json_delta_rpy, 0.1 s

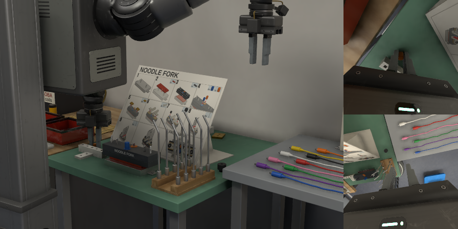R 440 -401 351, -1 0 -100, -17 -99 0, 28. L 435 187 15, 0 0 -100, 34 -94 0, 13. Base. Camera -895 -918 549, 83 50 -24, 51 -86 0

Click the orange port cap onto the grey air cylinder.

{"left": {"position": {"x": 0.2, "y": 0.0, "z": 11.4}, "grip": 0.06}}
